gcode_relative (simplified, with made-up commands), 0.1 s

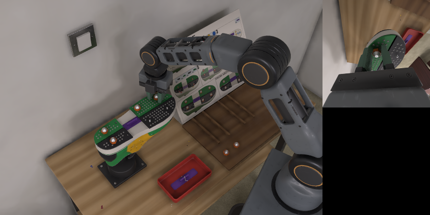R 578 -35 228, 1 0 -100, -99 -12 -1, 27. Camera 141 633 1118, 34 -54 -77, -85 -52 -1

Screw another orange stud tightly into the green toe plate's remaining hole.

G91 G1 X0.1 Y-0.4 Z0.3 A0.2 B0.1 C10.5 S0.0
